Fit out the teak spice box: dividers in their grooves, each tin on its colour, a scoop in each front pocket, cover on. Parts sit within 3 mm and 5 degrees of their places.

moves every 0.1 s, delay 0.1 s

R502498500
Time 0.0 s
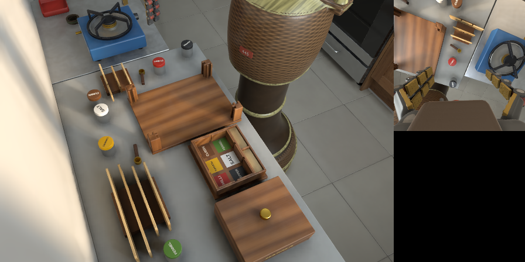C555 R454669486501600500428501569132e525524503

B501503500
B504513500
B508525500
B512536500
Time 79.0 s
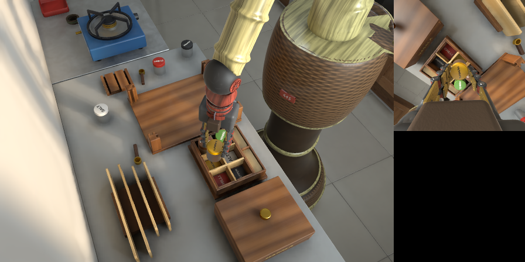C555 R516702375500600501407500536046e556541412

R500505501
hold
hold
hold
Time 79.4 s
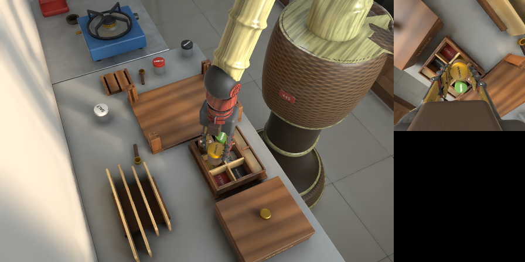C555 R516704375500600500407500536046e555544411

R500499501
hold
R499499502
R498498502
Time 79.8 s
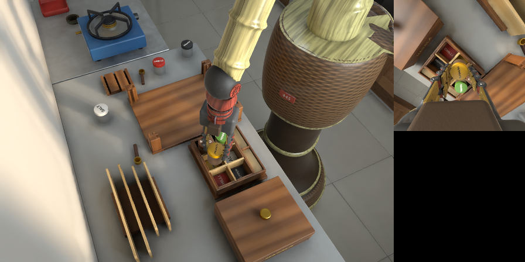C555 R516704375500600500407500536046e555544411

hold
hold
hold
R500504502
R500510502
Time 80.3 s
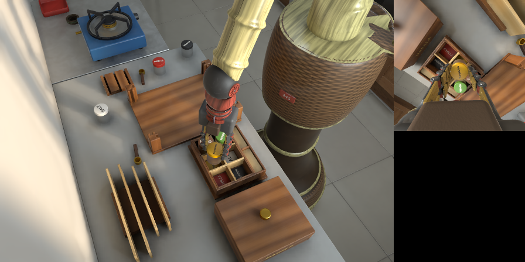C555 R516704375500600500407500536046e554544411

R500514502
R500515501
R501515501
R500511501
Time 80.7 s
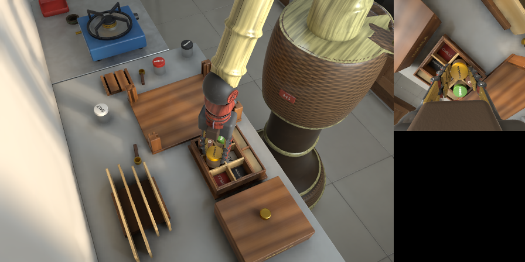C555 R516711375500600500407500536046e552548409

R500507501
R500504501
R501502501
R501502501500500500510
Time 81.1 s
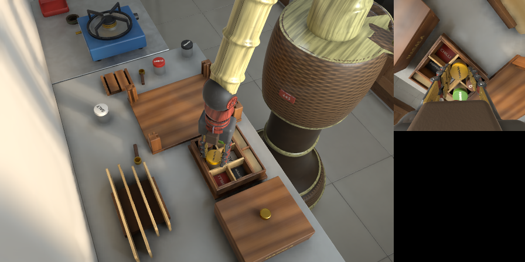C555 R516715375500600500407500536046e550552407

R500501501500500500509
R500499502
hold
hold
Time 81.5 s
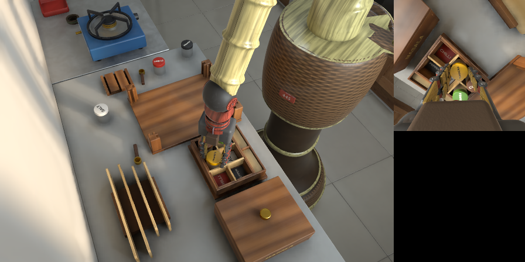C555 R516716375500600500407500536051e550552407

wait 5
R501498501
hold
hold
hold
R500490501
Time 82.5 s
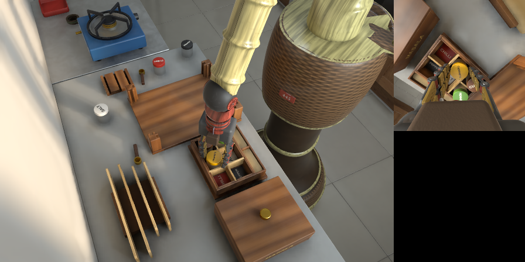C555 R516716375500600500407500536055e550552407

R498481502
R487474508
R475474515500500500513
R462480520
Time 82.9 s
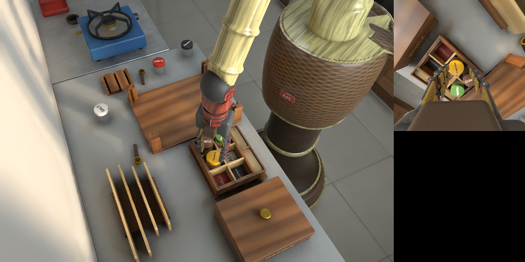C555 R512708377500600500407500536055e551548410

R455489524
R452495525
R453496525
R454498525
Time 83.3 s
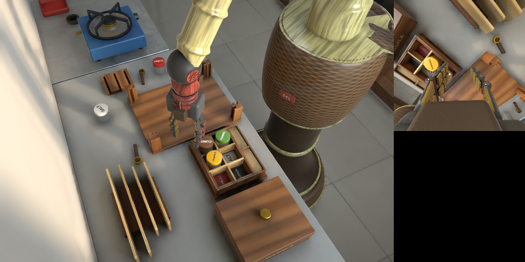C555 R493704387501600500407501536065e544547418

R454498525
R454498525
R453498525
R454499525
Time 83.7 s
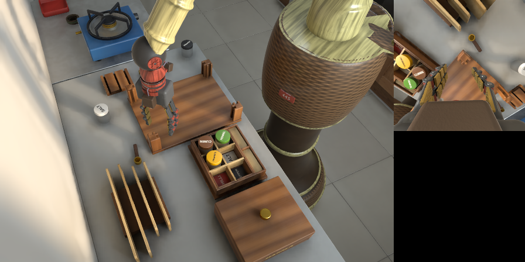C555 R472704398501600500407501536068e533552425

R454499524
R454498524
R454498524
R455498524
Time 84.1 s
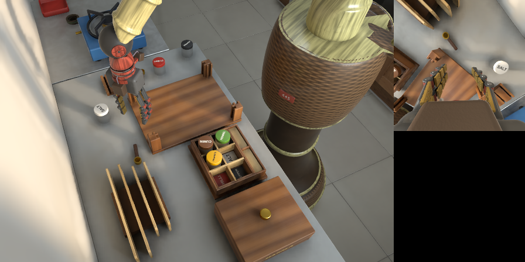C555 R451704409501600500407501536068e523559432

R455499524
R455500523
R457502522
R464505519
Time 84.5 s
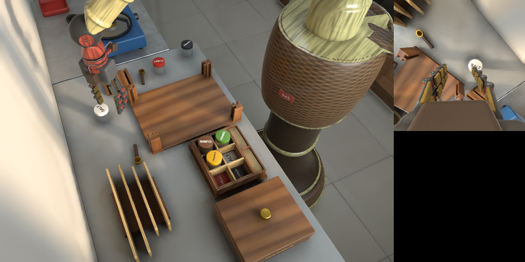C555 R430704419501600500407501536068e513569438

R474508515
R487509508
R497509502
R502505499
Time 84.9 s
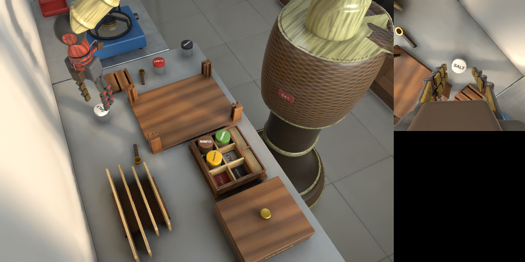C555 R420709425501600500407501536068e507580441

hold
hold
hold
hold
hold
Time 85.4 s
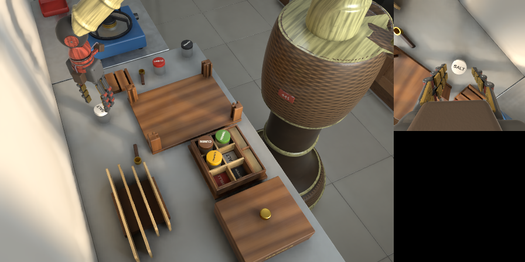C555 R420710424500600500407500536068e506581441

hold
R503497499
hold
hold
hold
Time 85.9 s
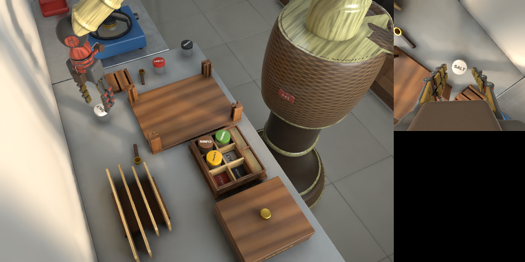C555 R420710424500600500407500536068e507581441

R502503500
R502507499
R502513499
R501515499500500501470
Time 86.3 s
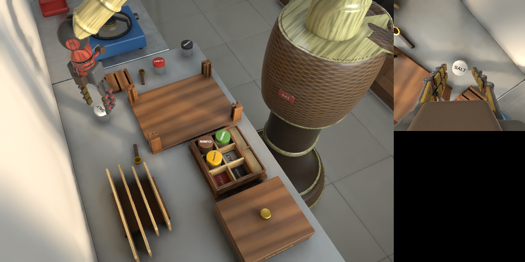C555 R421713424500600500407500536068e506582441

R502513500
R502507500
hold
hold
